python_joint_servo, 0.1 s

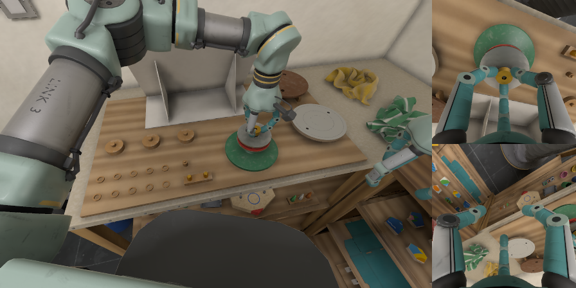R joints 93 63 -61 133 -125 145 148, 325 -297 1048, 0 0 -100, 66 75 0, 72, tips 0 -43 146, 38 22 146, -38 22 146. L joints 107 4 -106 83 -98 93 -156, 496 -50 968, -1 -1 -100, -92 38 0, 25, tips 0 21 147, 19 -10 146, -16 -10 146. Torso joints 327. Base. Head 8 50. Camera 102 8 1357, 63 9 -77, 14 -99 0
right.servo_j([1.615, 1.108, -1.064, 2.327, -2.180, 2.536, 2.575])
right.gripper.move(0.072)
right.move_thumb(0.000, -0.043, 0.146)
right.move_index(0.038, 0.022, 0.146)
right.move_middle(-0.038, 0.022, 0.146)
left.servo_j([1.876, 0.061, -1.850, 1.441, -1.709, 1.623, -2.718])
left.gripper.move(0.025)
left.move_thumb(0.000, 0.021, 0.147)
left.move_index(0.019, -0.010, 0.146)
left.move_middle(-0.016, -0.010, 0.146)
torso.move(0.327)
base.move(0.000, 0.000, 0.000)
head.move(0.140, 0.874)

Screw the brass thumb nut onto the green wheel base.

right.move_thumb(0.000, -0.044, 0.146)
left.servo_j([1.875, 0.060, -1.851, 1.446, -1.717, 1.619, -2.692])
left.gripper.move(0.010)
left.move_thumb(0.000, 0.015, 0.145)
left.move_index(0.012, -0.005, 0.143)
left.move_middle(-0.009, -0.007, 0.143)
